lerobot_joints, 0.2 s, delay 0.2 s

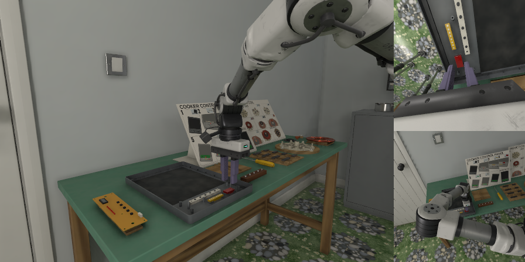R joints -50 109 111 117 81 63 -125, 672 -25 53, 1 1 -100, 89 -45 0, 24. Torso joints 606. Base. Camera 529 595 299, 36 -92 -16, -93 -37 -2
{"j1.pos": -49.9, "j2.pos": 109.4, "j3.pos": 110.9, "j4.pos": 117.3, "j5.pos": 81.5, "j6.pos": 63.4, "j7.pos": -125.2, "grip.pos": 22, "t1.pos": 605.8, "forward.pos": 0.0, "left.pos": 0.0, "turn_left.pos": 0.0}

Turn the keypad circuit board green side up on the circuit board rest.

{"j1.pos": -50.6, "j2.pos": 109.0, "j3.pos": 110.4, "j4.pos": 117.3, "j5.pos": 81.6, "j6.pos": 63.7, "j7.pos": -124.3, "grip.pos": 58, "t1.pos": 605.8, "forward.pos": -0.1, "left.pos": 0.2, "turn_left.pos": 0.0}
